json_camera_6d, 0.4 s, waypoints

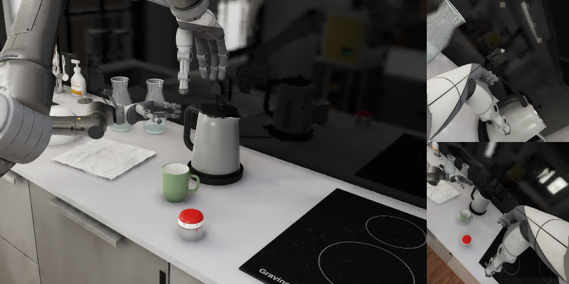R -34 -120 874, -5 92 38, 42 -33 85, 104, tips 9 -10 133, 25 112 135, 7 113 135, -11 113 131. L -148 -93 1496, 89 21 -39, -44 33 -83, 104, tips 9 10 133, 25 -112 135, 6 -113 135, -11 -113 131. Camera 661, 5 -92 -39
{"right": {"position": [-0.034, -0.120, 0.874], "rotation": [-0.906, -0.204, 0.372, 0.421, -0.328, 0.845], "gripper": 0.104, "thumb": [0.009, -0.010, 0.133], "index": [0.025, 0.112, 0.135], "middle": [0.007, 0.113, 0.135], "ring": [-0.011, 0.113, 0.131]}, "left": {"position": [-0.148, -0.093, 1.496], "rotation": [0.049, -0.921, -0.386, -0.444, 0.326, -0.835], "gripper": 0.104, "thumb": [0.009, 0.010, 0.133], "index": [0.025, -0.112, 0.135], "middle": [0.006, -0.113, 0.135], "ring": [-0.011, -0.113, 0.131]}}

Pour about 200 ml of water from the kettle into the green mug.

{"right": {"position": [-0.035, -0.120, 0.874], "rotation": [-0.906, -0.204, 0.372, 0.421, -0.329, 0.845], "gripper": 0.104, "thumb": [0.009, -0.010, 0.133], "index": [0.025, 0.112, 0.135], "middle": [0.007, 0.113, 0.135], "ring": [-0.011, 0.113, 0.131]}, "left": {"position": [-0.137, -0.081, 1.495], "rotation": [0.052, -0.921, -0.386, -0.439, 0.326, -0.837], "gripper": 0.104, "thumb": [0.009, 0.010, 0.133], "index": [0.025, -0.112, 0.135], "middle": [0.006, -0.113, 0.135], "ring": [-0.011, -0.113, 0.131]}}
